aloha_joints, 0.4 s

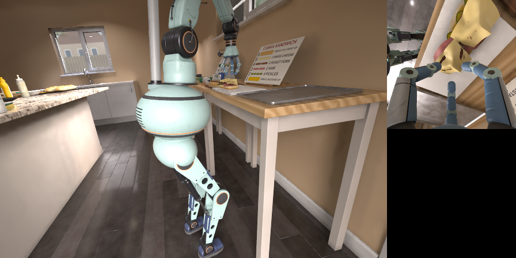R joints -20 12 120 -4 41 40, 368 137 990, 0 0 -100, 96 -29 0, 47, tips 0 -31 146, 27 16 146, -27 16 147. Torso joints 290. Base. Camera -360 -747 1028, 42 85 -32, 88 -46 -9
[-0.351, 0.218, 2.101, -0.062, 0.708, 0.694, 0.33, 0.000, -0.031, 0.146, 0.027, 0.016, 0.146, -0.027, 0.016, 0.147, 0.290, 0.000, 0.000, 0.000]

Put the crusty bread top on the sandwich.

[-0.352, 0.180, 2.077, -0.057, 0.771, 0.690, 0.33, 0.000, -0.031, 0.146, 0.027, 0.016, 0.146, -0.027, 0.016, 0.146, 0.290, 0.000, 0.000, 0.000]
